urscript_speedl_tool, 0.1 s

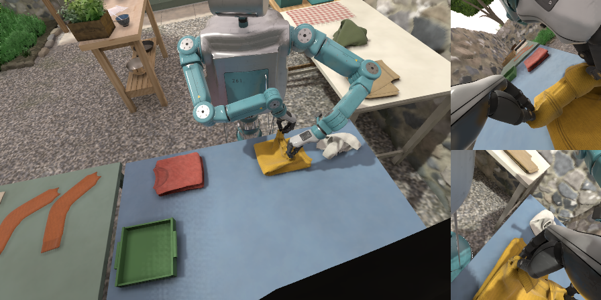R 174 818 710, -22 98 -1, 97 22 6, 0, tips 16 43 122, 20 57 125, 4 52 123. L 196 817 569, -21 98 -6, 94 22 25, 0, tips 14 -40 125, 21 -53 125, 3 -51 126. Base. Camera 938, -10 80 60, 99 12 0

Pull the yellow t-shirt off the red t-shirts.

speedl(in_tool([0.004, 0.090, 0.064, 0.08, -0.01, 0.00]), a=5) # right
rq_move(255) # right
set_thumb([0.000, 0.000, 0.000]) # right
set_index([0.000, 0.000, 0.000]) # right
set_middle([0.000, 0.000, 0.000]) # right
speedl(in_tool([-0.007, 0.090, 0.063, 0.03, 0.00, -0.01]), a=5) # left
rq_move(255) # left
set_thumb([0.000, 0.000, 0.000]) # left
set_index([0.000, 0.000, 0.000]) # left
set_middle([0.000, 0.000, 0.000]) # left
set_base([0.000, 0.000, 0.00])
